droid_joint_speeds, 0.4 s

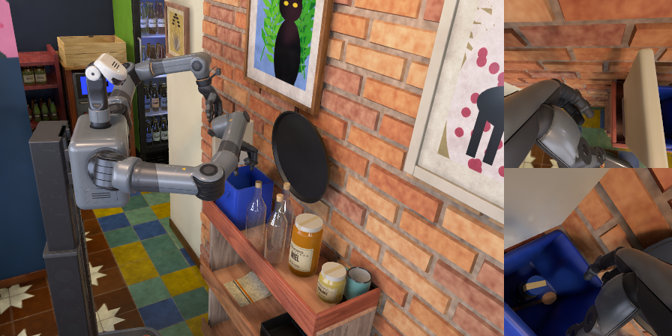R joints 80 39 -57 93 -122 83 -143, 564 41 241, 5 -18 -98, 90 44 -4, 47, tips 17 3 124, 27 89 125, 6 44 75, -13 40 66. L joints 100 103 -79 106 -68 89 -100, 468 257 382, -14 -56 -82, -61 -60 52, 45, tips 17 -16 123, 26 -77 124, 6 -78 124, -15 -78 121. Torso joints 765. Camera 191 -1409 990, 24 86 -44, 97 -24 6

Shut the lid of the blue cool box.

[-0.03, -0.05, 0.08, -0.07, 0.44, 0.40, 0.22, 0.50, 0.000, 0.000, 0.000, 0.000, 0.000, 0.000, 0.000, 0.000, 0.000, 0.000, 0.000, 0.000, 0.00, 0.00, 0.00, 0.00, 0.00, 0.00, 0.00, 0.53, 0.000, 0.000, 0.000, 0.000, 0.000, 0.000, 0.000, 0.000, 0.000, 0.000, 0.000, 0.000, 0.002]
